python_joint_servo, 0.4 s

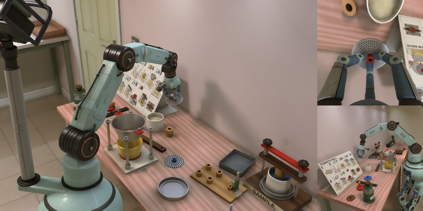R joints 26 33 75 4 52 -52, 577 -281 176, 22 -11 -97, 90 41 16, 14, tips 0 -16 145, 14 7 145, -12 7 145. Torso joints 293. Base. Camera -1040 -518 1043, 86 17 -49, 19 -98 0
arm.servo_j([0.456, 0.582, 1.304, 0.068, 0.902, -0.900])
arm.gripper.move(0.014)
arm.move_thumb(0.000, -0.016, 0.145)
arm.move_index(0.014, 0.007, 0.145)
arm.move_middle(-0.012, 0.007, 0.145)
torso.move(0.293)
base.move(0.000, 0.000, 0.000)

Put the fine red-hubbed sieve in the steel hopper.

arm.servo_j([0.468, 0.425, 1.459, 0.076, 0.789, -0.909])
arm.gripper.move(0.001)
arm.move_thumb(0.000, -0.006, 0.140)
arm.move_index(0.001, -0.001, 0.137)
arm.move_middle(0.000, 0.001, 0.138)
